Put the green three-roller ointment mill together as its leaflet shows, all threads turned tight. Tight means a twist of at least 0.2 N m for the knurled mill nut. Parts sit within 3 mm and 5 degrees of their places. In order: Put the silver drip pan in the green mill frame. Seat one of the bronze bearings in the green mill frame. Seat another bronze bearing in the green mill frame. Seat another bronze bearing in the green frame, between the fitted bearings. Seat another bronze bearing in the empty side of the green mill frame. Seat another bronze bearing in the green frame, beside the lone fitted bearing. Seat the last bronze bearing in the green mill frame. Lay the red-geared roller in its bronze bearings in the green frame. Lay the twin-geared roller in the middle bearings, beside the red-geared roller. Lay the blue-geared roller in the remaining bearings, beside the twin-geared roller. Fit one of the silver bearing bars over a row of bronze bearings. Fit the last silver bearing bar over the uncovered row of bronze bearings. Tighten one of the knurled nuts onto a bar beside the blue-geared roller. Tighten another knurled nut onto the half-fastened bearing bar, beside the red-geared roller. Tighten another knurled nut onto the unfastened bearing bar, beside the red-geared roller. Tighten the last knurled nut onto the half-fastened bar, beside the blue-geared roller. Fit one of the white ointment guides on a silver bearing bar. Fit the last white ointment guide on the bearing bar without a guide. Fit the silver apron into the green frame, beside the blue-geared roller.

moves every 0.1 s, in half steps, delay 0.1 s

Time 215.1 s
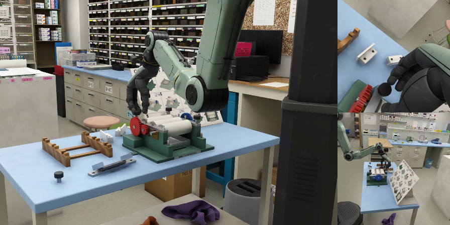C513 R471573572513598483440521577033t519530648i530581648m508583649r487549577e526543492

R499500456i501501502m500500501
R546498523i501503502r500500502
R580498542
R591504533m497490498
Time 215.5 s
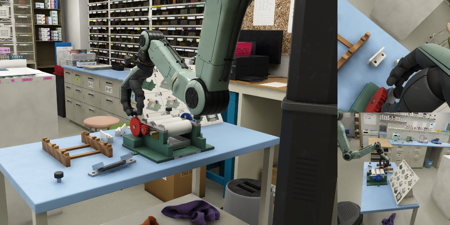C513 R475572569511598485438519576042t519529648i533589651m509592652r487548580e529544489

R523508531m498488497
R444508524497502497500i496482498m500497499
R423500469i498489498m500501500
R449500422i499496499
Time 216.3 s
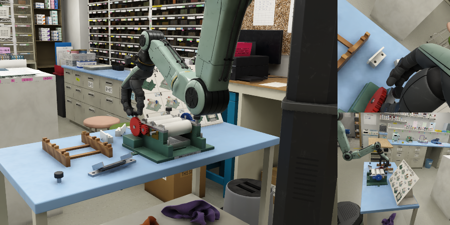C513 R475572569511598484438519576042t519529648i533589651m509591652r487549580e529544489

R523508529i497493499m499489497
R444508524i496482498m500497499
R423500471i499488498m500501500
R450500424i500496499
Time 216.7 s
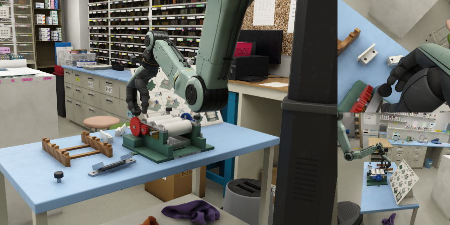C513 R470573571512598483440521577033t519529648i530581649m508581649r487549580e526543492

R500500461i501501500
R545498525i501503501m500499500
R580498542i500503501
R591504533m498490498
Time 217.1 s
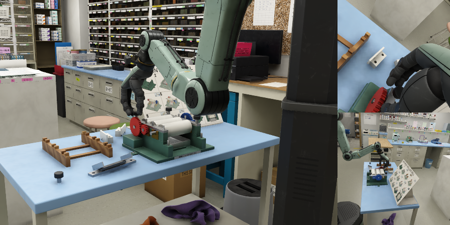C513 R475572569511598484438519576042t519529648i534589651m509592652r487549580e529544489

R523508531m499488497
R446508525i496482498m500497499
R425500471i499488498m500501500
R450500422i500496499m500502501
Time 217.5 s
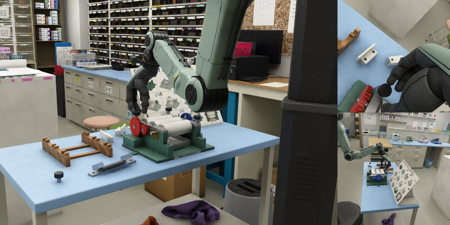C513 R471573571512598483440521577032t519529648i530581649m508581649r487549580e526543492

R500500461i501501500
R545498525i501504501
R580500542
R591506533m497491498
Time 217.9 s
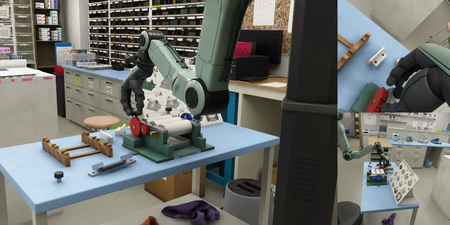C513 R475572569511598485438519576042t519529648i533588651m509593652r487549580e529544489

R525508532m498487497
R447510527i495482498m500497499
R425502471i498487498
R450500424i499496499m501502500
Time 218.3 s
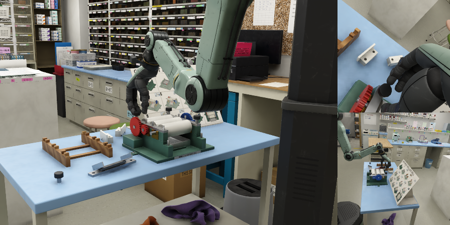C513 R471573571512598483440521577033t519529648i530581649m508581649r487549580e526543492

R500500463i501501500
R545498525i501503501m500499500
R580498540
R591504531
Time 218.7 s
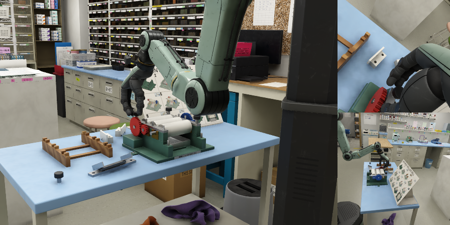C513 R475572569511598485438519576042t519529648i533589651m509592652r487549580e529544489

R523508531m498488498
R446508525i496481498m500497499
R425500471i498488498m501500500
R450500424i499496499m500502500
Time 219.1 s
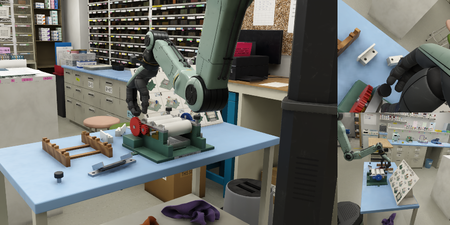C513 R471573571512598483440521577032t519529648i530580650m508581649r487549580e526543492

R500500461i500501500
R545498525i501504501
R580500542
R591504533m498490498
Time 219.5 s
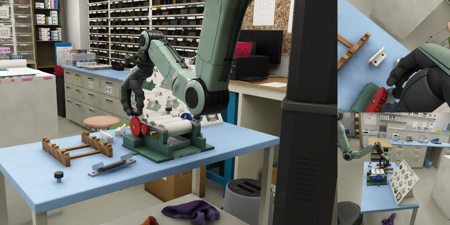C513 R475572569511598484438519576042t519529648i533589651m508592651r487549580e529544489

R523508531m499488498
R447508527i495481498m500497500
R424500473i498486497m500501500
R448500426i499495499
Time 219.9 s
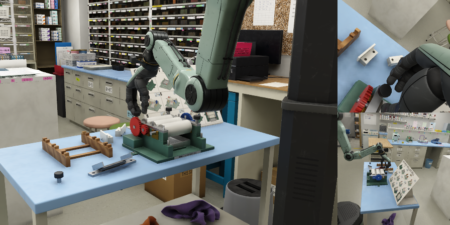C513 R470573571512598483440521577032t519529648i530580649m508581650r487549580e526543492

R500500463i500501500
R547498527i501504501
R577500544
R591504537m498493499
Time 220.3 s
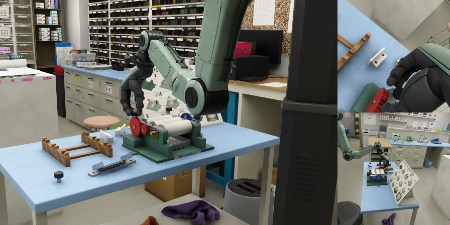C513 R474572569511598484438520576040t519529648i533585650m509592651r487549580e528544489

R526506534m499488498
R456506532i493483498m500495499
R432500475i496486498m499500500
R448500424i499497499m500502500
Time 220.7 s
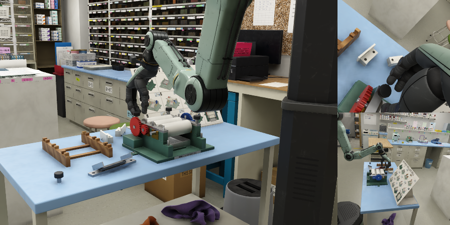C513 R471573572512598483439521577033t519529648i530581649m508581649r487549580e526543492

R496500460i500501500
R544498522i501503501
R578500542
R595504538m498493499
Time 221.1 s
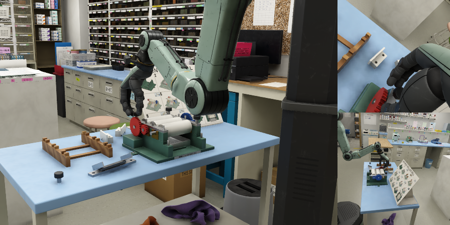C513 R474572569511598484438519576041t519529648i533585650m510593651r487549580e528544489

R552506537m498487498
R499506541499500496500i494482498m499495499
R458502516502476501500i498487498m499500500
R445504489503454503500i500498499
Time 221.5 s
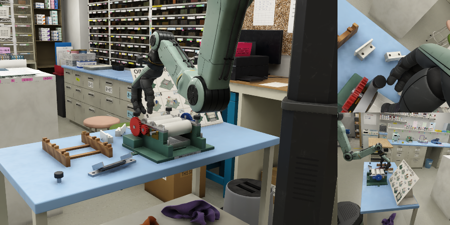C513 R477573575513598485433520571033t519529648i530581650m508581649r487549580e527543494

R464506486504466501500i500501500
R489500495i500503500
Ri500502501
R504498501499500502500
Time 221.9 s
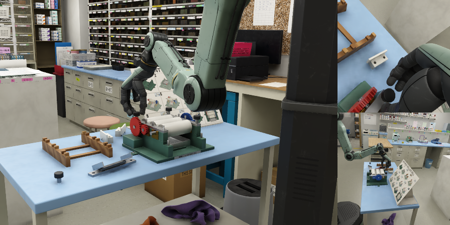C513 R472574574515598489423519561034t519529648i530582649m508582650r487549580e526543494

Rm501500500
hold
R500502500500498500500t500501500i500497500m500499500
R501502496501480502500t500504500i500494500m500495500
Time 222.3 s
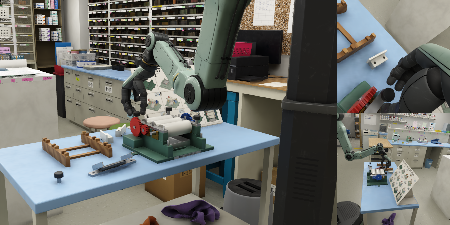C513 R472574574514598488422518560034t519529648i530582650m508582650r487549580e527543494

R500504494501462502500i500494500
R498504493501462502500t500504500i500494500m500495500
R497504495501472502500t500504500i500494500m500495500
Ri500494500m500495500
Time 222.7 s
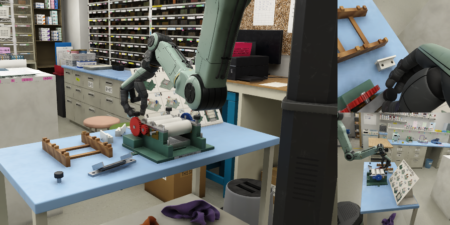C513 R472574573515599493410516540024t519534648i531576650m508577650r487549580e527542496

R501500498500500500500t500504500i500498499m500495500
R502500499500510500500t500499500i500500499m500495500
R502500501500520500500t501507498i499494498m500497498r500500499
R502500501500542500500t503520494i498486496m499490495r500500497
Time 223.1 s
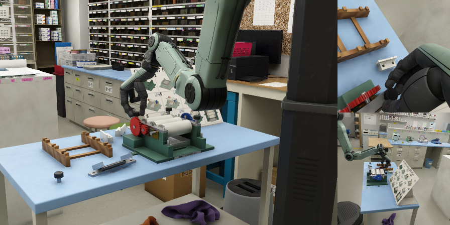C513 R471574573514599493412516544020t519535649i531574650m508573651r487549580e527543495

R502502501500564500500t504533488i497480494m499485492r500500496
R502500501500572500500t505536486i497480493m499483492
R502500501500572500500r500500497
R502500501500572500500t508536485r500500497
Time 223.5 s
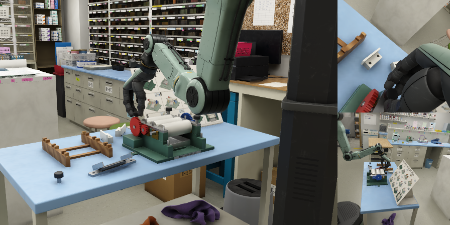C513 R471575573508599486445516582015t516537648i532570650m509572649r487549576e528544489

R502500499501572498500r500500497
R502500499501572498500m498483492r500501497
R502500499501572498500t510535486r500501497
R502500499501566498500r500501497
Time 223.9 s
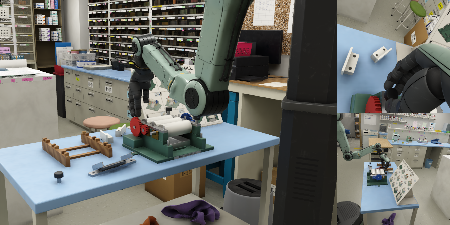C513 R472575573500599485497515599014t515538648i532570650m508573649r487550572e526544487

R502500501500546500500t511532487m499483492r500501497
R502500501498524499500t513534486i495482493m500482492r500501497
R500500500499510498500
R500500500t514534486r500501498
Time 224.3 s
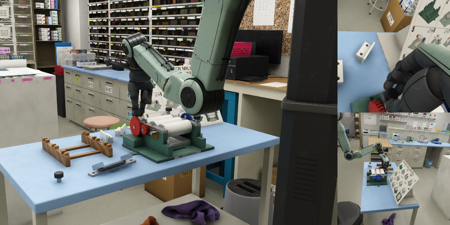C513 R472575573497599486520515597013t514538647i532569650m509572649r486551568e523544489

Rt515535485i495482492
hold
Rt510524492i496488495m498488495
R500500500498500501500t502506499i499497499m500497499
R500500500498496501500t500499500i500501500m501500500
R500498500500494500500m501501500
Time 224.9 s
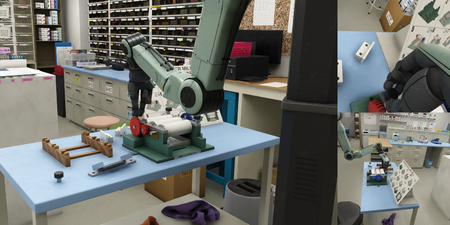C513 R472575573497599485519515597015t513537648i533570650m508573650r486551567e524544489

R500498500500494500500t501500500i500501500
Rt501500500i499501500m500501500
Rt500497500i499503500m500503500
Rt503493500i500510500m500508500r500498505
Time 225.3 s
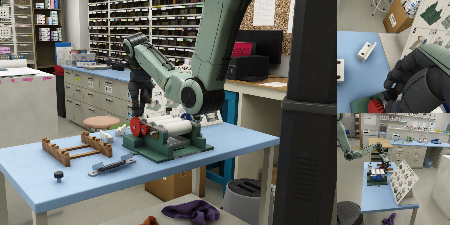C513 R472574573497599485515515598019t514535648i533572650m509575650r486551567e524544489

Rt505490500i500514499m499512499r500497507
Rt505493501i498511500m499509500r500497508
Rt503497501i498505500m499504501r500499507
R500494500r500500506
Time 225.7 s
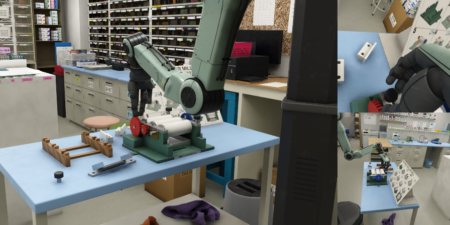C513 R472574573497599485515516598040t518526648i532586650m508586649r487548575e524544489

R500474500m500499500
R496454499501496498500
R484450490502486499500
R467456475504470499500
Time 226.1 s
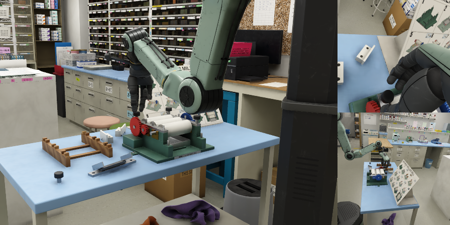C513 R471567572498599485513515598040t519527649i531586650m508585650r487548579e522543490

R449464459506448500500
R437476448508434502500
R436486445510428503500
R438490446509428505500
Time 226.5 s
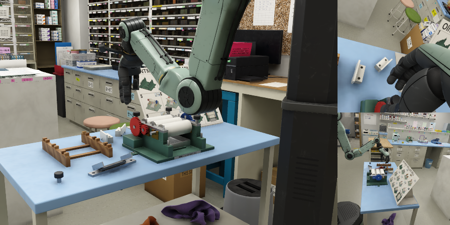C513 R459560563503600492471509595040t519527649i531586650m508585650r487548579e523544486

R437492444508428508500
R437496444506432508500
R443496451504450507500
R454496463503470505500
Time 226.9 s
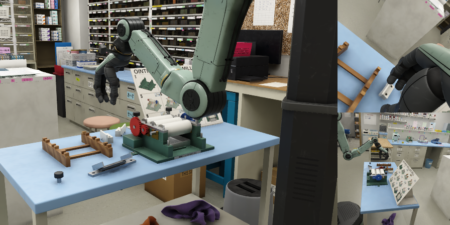C513 R446559551502600500427501569040t519527649i531586650m508585650r487548579e524544484

R474498481
R493500494498498501500
R502500501498500501500
R501500502
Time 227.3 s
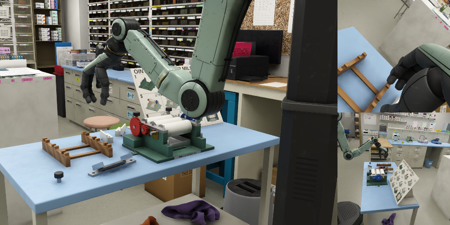C513 R441558547500600500421500562040t519527649i531586650m508585650r487548579e523544484

B498500500
B489500500
B476500500
B463500500
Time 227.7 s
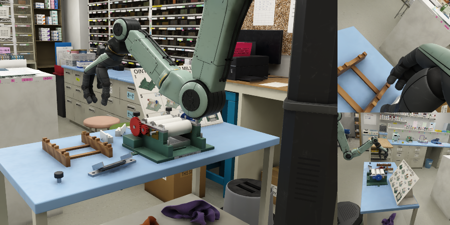C513 R443559547501600500421501562040t519527649i531586650m508585650r487548579e528544482

B457500500
B458500500
B465500500
B478500500
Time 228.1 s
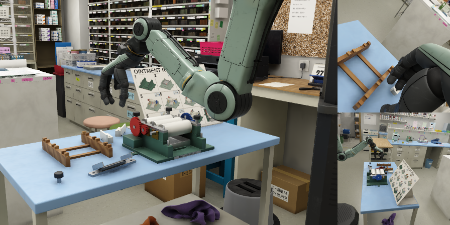C513 R462558539500600500421500562040t519527649i531586650m508585650r487548579e545544474

hold
hold
hold
hold
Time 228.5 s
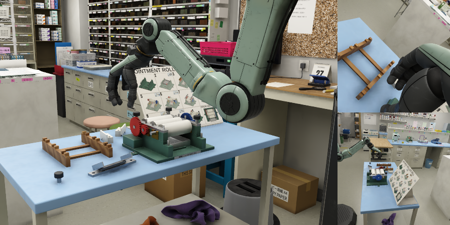C513 R463559538500600500421500562040t519527649i531586650m508585650r487548579e546544474

hold
hold
hold
hold
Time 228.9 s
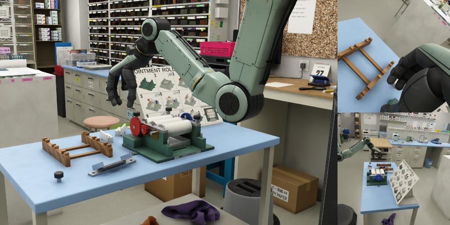C513 R464558538500600500421500562040t519527649i531586650m508585650r487548579e546544474

R481512478500498500500
R465524451500494500500
R454534432500488500500
R443542418500484500500
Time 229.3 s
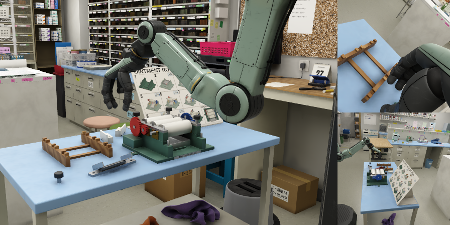C513 R458562531500600500419500559040t519527649i531586650m508585650r487548579e547545471

R436544414500480500500
R436544414500476500500
R438542415499476502500
R439540413499476502500
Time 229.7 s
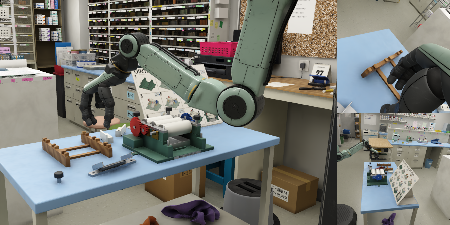C513 R445572512501600501411501545040t519527649i531586650m508585650r487548579e546545467

R437540412498476501500
R436540414498478501500
R442540422499484502500
R451538435499488502500
